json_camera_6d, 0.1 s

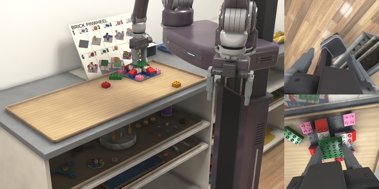R -14 -176 2040, 1 91 41, 69 -30 66, 57. L 246 9 1121, 1 92 39, -94 -13 32, 94. Base. Camera 742, -1 -92 -40
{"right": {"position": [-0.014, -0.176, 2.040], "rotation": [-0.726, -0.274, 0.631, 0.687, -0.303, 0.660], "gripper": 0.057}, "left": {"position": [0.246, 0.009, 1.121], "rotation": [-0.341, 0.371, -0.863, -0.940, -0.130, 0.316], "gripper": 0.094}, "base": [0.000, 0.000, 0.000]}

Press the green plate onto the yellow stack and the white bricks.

{"right": {"position": [-0.015, -0.173, 2.041], "rotation": [-0.726, -0.274, 0.631, 0.688, -0.302, 0.660], "gripper": 0.047}, "left": {"position": [0.246, 0.009, 1.121], "rotation": [-0.341, 0.372, -0.863, -0.940, -0.130, 0.316], "gripper": 0.094}, "base": [0.000, 0.000, 0.000]}
